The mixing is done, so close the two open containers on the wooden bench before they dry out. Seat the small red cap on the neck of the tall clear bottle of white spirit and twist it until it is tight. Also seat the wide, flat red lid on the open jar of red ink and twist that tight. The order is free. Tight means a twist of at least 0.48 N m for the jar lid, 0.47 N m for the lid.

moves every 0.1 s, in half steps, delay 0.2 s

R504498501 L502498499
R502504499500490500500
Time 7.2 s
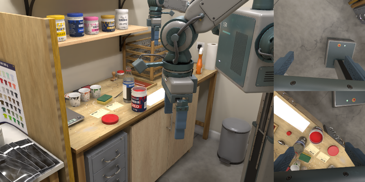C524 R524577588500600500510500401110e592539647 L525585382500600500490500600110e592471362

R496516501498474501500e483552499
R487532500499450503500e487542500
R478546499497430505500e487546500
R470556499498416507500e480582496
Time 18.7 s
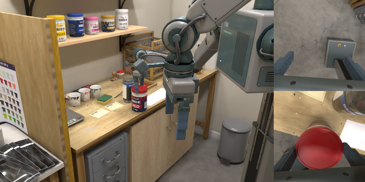C524 R504651594500600500535500594097e588617619 L526585382500600500490500600110e591471363

R500514500502600499500
R500514500502600499500
R499514498502600499500
R499514498502600499500
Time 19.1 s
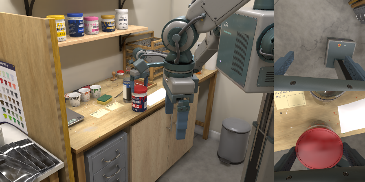C524 R504651594500600500578500563097e588617619 L526585382500600500490500600110e591471363

R500514500500600500500
R500514500500600500500
R499514503500600500500
R499514503500600500500
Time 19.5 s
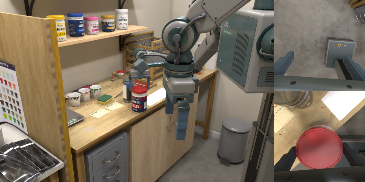C524 R504651593500600500600500506097e588617619 L526585382500600500490500600110e591471363

R499514503500600500500
R499514503500600500500
R499514503500600500500
R499514503500600500500
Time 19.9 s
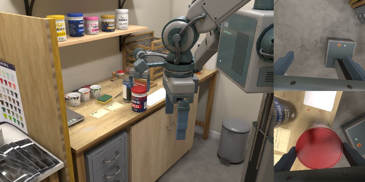C524 R504651593500600500592500460097e588617619 L526585382500600500490500600110e591470363

R499514503500600500500
R499514503500600500500
R497514503502600499500
R497514503502600499500
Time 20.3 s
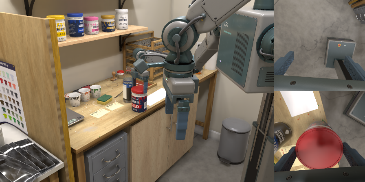C524 R504651593501600500552500415097e588617619 L526585382500600500490500600110e591471363

R497516503502600499500
R497518503503600501500
R497520503503600501500
R497524505503600501500
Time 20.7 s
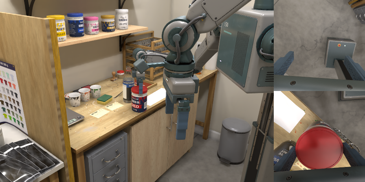C524 R504652593501600500507500400097e588618618 L526585382500600500490500600110e591471363

R497526505503600501500
R497530505502600499500
R497532505502600499500
R497536505502600499500
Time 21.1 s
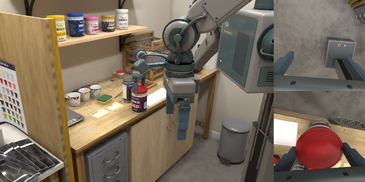C524 R504652593500600500448500414097e588618618 L526585381500600500490500600110e591471363

R497538505502598499500
R497540505499584498500
R497540505499570498500
R497540505499558496500
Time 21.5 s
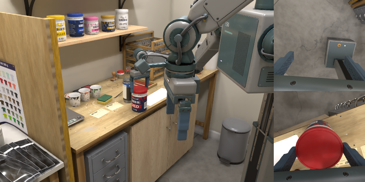C524 R504652593499600501415500447097e588618618 L527585381500600500490500600110e591471363

R499540504499554498500
R499540504497552499500
R499540504497552499500
R499540504497552499500
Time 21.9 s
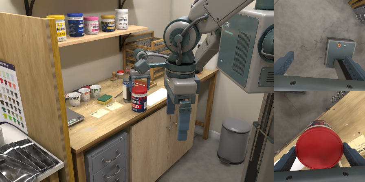C524 R504652593500600502402500480097e588618617 L527585381500600500490500600110e591471363

R499540504497552499500
R499540504497554499500
R499540504497552499500
R500538506497540497500
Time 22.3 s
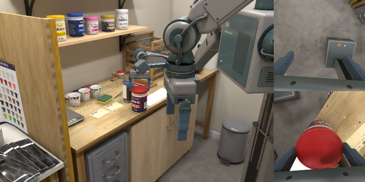C524 R504652593500600502400500506097e588618617 L527585381500600500490500600110e591471363

R500536506
R500536506
hold
hold
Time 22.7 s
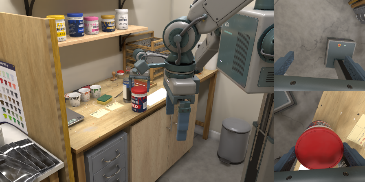C524 R504652593500600501402500521097e588619617 L526585381500600500490500600110e591471363

R500526506
R500518506
R500508506
R500500506499504498510
R503498508
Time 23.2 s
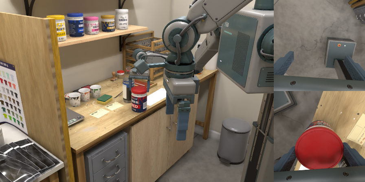C524 R504652593500600501402500522097e588618617 L526585381500600500490500600110e591471363

hold
R504498505
hold
hold
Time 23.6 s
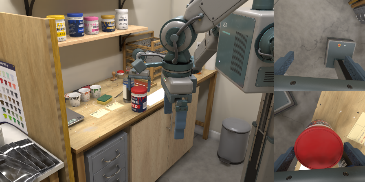C524 R504653594501600501403501523107e588618618 L525585382500600500490500600110e592471363

hold
hold
hold
hold
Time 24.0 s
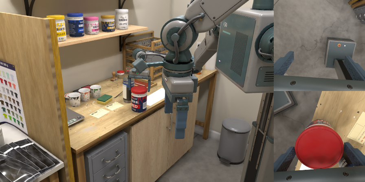C524 R504652593501600501403501523107e588618618 L525585382500600500490500600110e592471363

hold
R503480501500490500500
R501462502500476500500
R501448508500450500500
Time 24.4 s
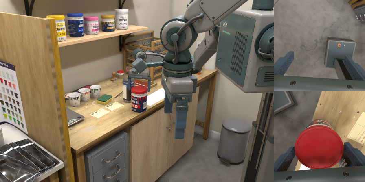C524 R504652594501600501402501522107e588617618 L525585382500600500490500600110e592471363

R501446516500430500500
R502452531500414500500
R502460544498408501495
R501468554498406501500
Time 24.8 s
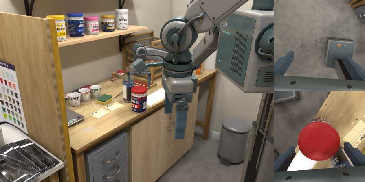C524 R504644596501600501401501489107e587611623 L525585382500600500490500600110e592471363

R502476563498406501489
R502482569500406500500
R501484571501406502494
R501484573501406502500
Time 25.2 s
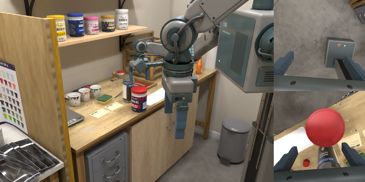C524 R504640604500600500416500446096e588602630 L525585382500600500490500600110e592471362

R501484573501406502494
R503484573500406500500
R503486571500404500494
R506492570500404500500
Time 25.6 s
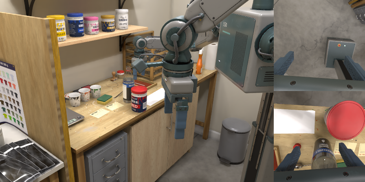C524 R503638617500600500460500408084e591584640 L525585382500600500490500600110e592471362

R508502567500404500494
R513514563500406500500
R516526560500406500493
R517536556500406500500
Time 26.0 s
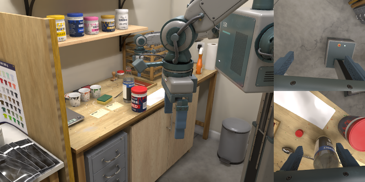C524 R504638628500600500512500401072e593572644 L525585382500600500490500600110e592471363

R513542551501406502497
R505546547501404502500
R496550544501404502500
R488554540500404500500
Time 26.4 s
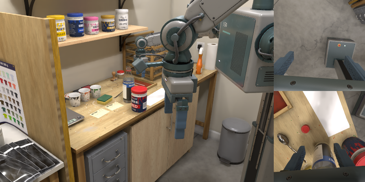C524 R506645637500600499560500420062e594570645 L525585382500600500490500600110e592471363

R483556537502408499500
R480556534502422499500
R480554530503442501500
R481546525501464502500
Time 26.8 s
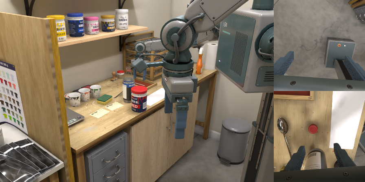C524 R504653643500600499589499455062e594583641 L525585382500600500490500600110e592471363

R486538522
R492524513
R498512507502498499500
R501500502
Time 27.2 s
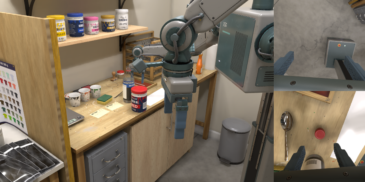C524 R500661648500600499597500475062e589596635 L525585382500600500490500600110e592471362

hold
hold
hold
hold
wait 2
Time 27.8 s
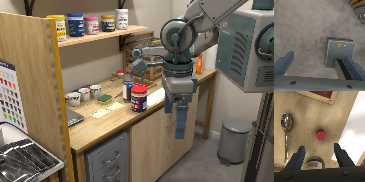C524 R500662648500600500597500475062e589597634 L525585382500600500490500600110e592471363

hold
R506520500
R509544503
R511570503
R509580503
R506576500
R504566499
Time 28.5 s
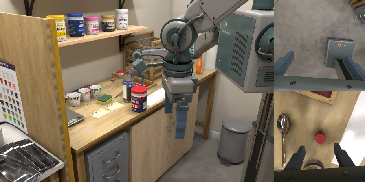C524 R501668649500600500597500475062e589600632 L525585382500600500490500600110e592471363

R502550499
R501538497
R502524499
R502514499
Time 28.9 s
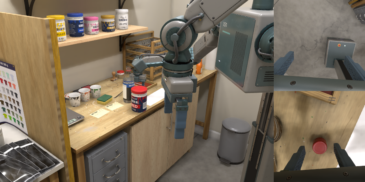C524 R501680649500600499597500475062e587608626 L525585382500600500490500600110e592471363

hold
R502500499
hold
R502498499501500502460
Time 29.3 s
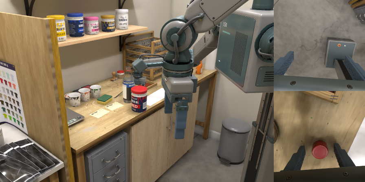C524 R501683649500600500597500475062e587609625 L525585382500600500490500600110e592471363

R501496497501500502460
R501496497501500502460
R502496499500500500460
R502496499500500500466
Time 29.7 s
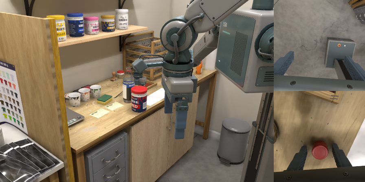C524 R501683649500600500597500475043e587609625 L525585382500600500490500600110e592471363

hold
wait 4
R504474499
R501448497
R501412497500492500500
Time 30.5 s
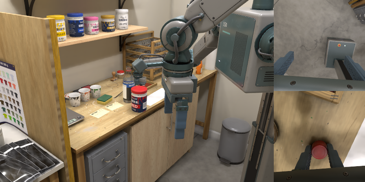C524 R501683649500600500597500475033e587609626 L525585382500600500490500600110e592471363

R501386496500482500500
R500368494500470500500
R499364492500462500500
R499362490500460500500
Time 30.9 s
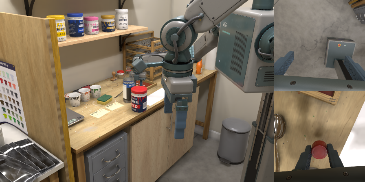C524 R501670649499600500598501480033e590599633 L525585382500600500490500600110e592471363

R499362490502458499500
R497362491502458499500
R497362491500456500500
R499362490500456500500
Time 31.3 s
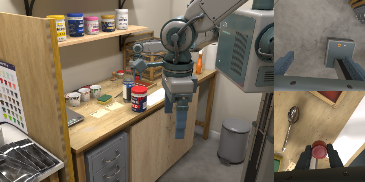C524 R500651648499600501600501500033e591587639 L525585382500600500490500600110e592471363

R497362484500456500500
R485372469501452502500
R474390448501450504500
R458424424504450505500
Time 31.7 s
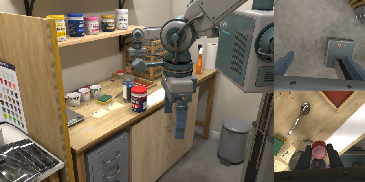C524 R499626646499600501596500527033e590564645 L525585382500600500490500600110e591471363

R445458406506452506500
R440482402506458506500
R445496411503466503500
R461510435499474498500
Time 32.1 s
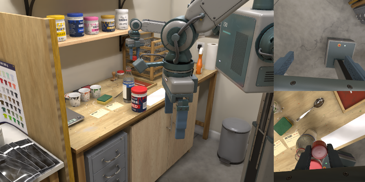C524 R493615634496600502585502552033e581581639 L526585382500600500490500600110e591471363

R482520460496480495500
R496518480496488495500
hold
hold
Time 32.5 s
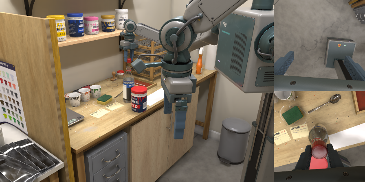C524 R486617624497600502576502565033e573594631 L525585382500600500490500600110e592471362

hold
hold
hold
R503498497
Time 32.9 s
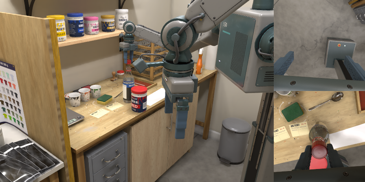C524 R486618624498600501575501566033e572594631 L526585382500600500490500600110e592471362

R503502497499498498500
R504504494
R502506493
R502506493499500498500
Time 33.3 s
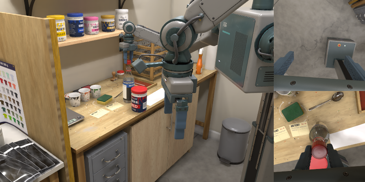C524 R486618624498600500575501566033e572595630 L525585382500600500490500600110e592471362

R502506493499500498500
R502506493499500498500
R503508495
R503510497
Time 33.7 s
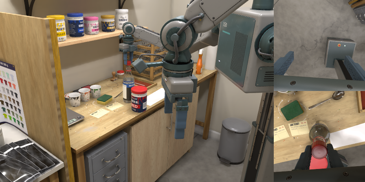C524 R486619623499600500575501566033e571596629 L525585382500600500490500600110e592471363

R504510499
R504510499
R502510499
R502512499
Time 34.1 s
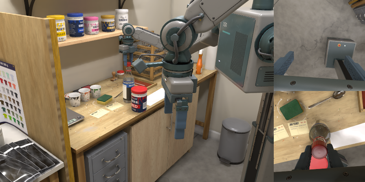C524 R486621622500600500575500566033e571597629 L525585382500600500490500600110e592471362

R502512499
R502496499
hold
hold
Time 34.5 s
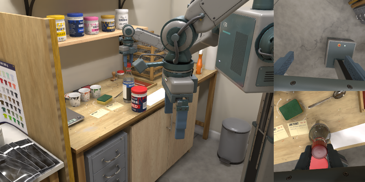C524 R486623622500600500575500566033e571598628 L526585382500600500490500600110e592471362

hold
hold
hold
R506492498
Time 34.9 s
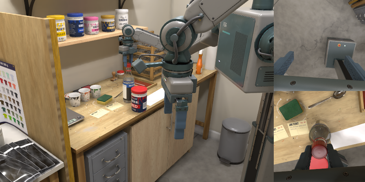C524 R486623622500600500575500566033e571598628 L525585382500600500490500600110e592471363

R504488499
hold
hold
hold
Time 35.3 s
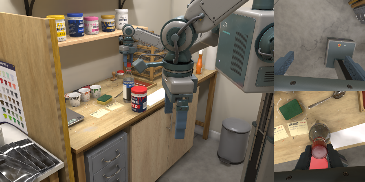C524 R486622622500600500575500566033e571597629 L525585382500600500490500600110e592471362

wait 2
R504498499499500498500
R504500499
R504506499
R504510499
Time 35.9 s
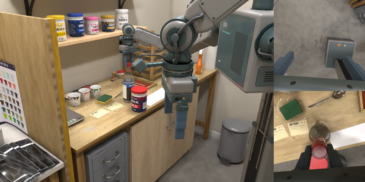C524 R486621622500600500575500566033e571597629 L525585382500600500490500600110e592471362

R504512499
R504512499
R502512499
R502512499
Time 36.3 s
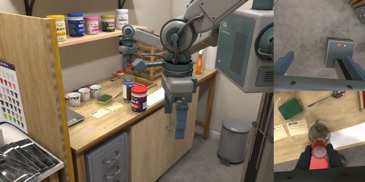C524 R486623622501600499575500566033e572598628 L525585382500600500490500600110e592471362

R502512499
R504510499
hold
hold
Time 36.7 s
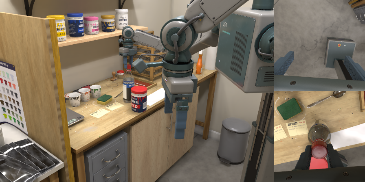C524 R486626622501600499575500566033e572599628 L525585382500600500490500600110e592471362

hold
hold
R502504499500532500500
R502508499500562500500
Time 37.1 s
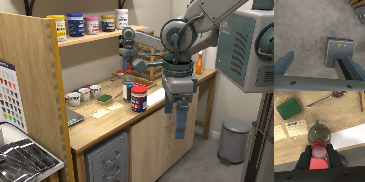C524 R487626622500600500575500566033e572599628 L525585382500600500490500600110e592471362

R502512499500588500500
R500512500500598500500
R501514502499602498500
R500514500499602498500
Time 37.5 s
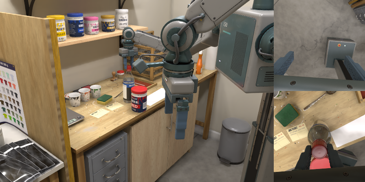C524 R487626622500600500592500539033e573599628 L526585382500600500490500600110e591471362

R500514500499602498500
R500514500499602498500
R500514500499602498500
R500514500499602498500
